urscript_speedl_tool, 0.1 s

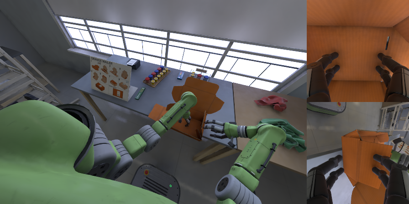R 354 614 266, -60 70 39, -67 -70 24, 74, tips 18 -45 147, 18 45 146, -18 45 147, -18 -45 147. L 200 698 373, 0 100 1, -89 0 45, 95, tips 19 56 147, 18 -56 146, -18 -55 147, -18 56 147. Base. Camera 1495, 0 78 62, 100 0 0

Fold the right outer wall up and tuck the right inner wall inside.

speedl(in_tool([-0.033, -0.047, -0.124, 0.20, -0.08, -0.13]), a=5) # right
rq_move(105) # right
set_thumb([0.000, 0.000, 0.000]) # right
set_index([0.000, 0.000, 0.000]) # right
set_middle([0.000, 0.000, 0.000]) # right
set_ring([0.000, 0.000, 0.000]) # right
speedl(in_tool([0.012, 0.012, -0.127, 0.14, -0.04, -0.06]), a=5) # left
rq_move(62) # left
set_thumb([0.000, 0.000, 0.000]) # left
set_index([0.000, 0.000, 0.000]) # left
set_middle([0.000, -0.014, -0.003]) # left
set_ring([0.000, 0.000, 0.000]) # left
set_base([0.000, 0.000, 0.00])
